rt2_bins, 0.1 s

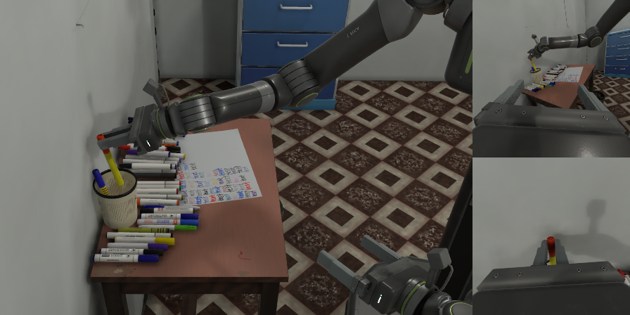R 701 -597 1006, 67 -66 -34, -71 -71 0, 14. L 596 -50 1013, -12 -99 -7, -94 13 -31, 110. Camera 1169 219 1690, -57 -53 -62, -69 72 2

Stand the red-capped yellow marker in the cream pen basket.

0 128 128 115 128 128 128 254 128 128 128 128 128 128 0
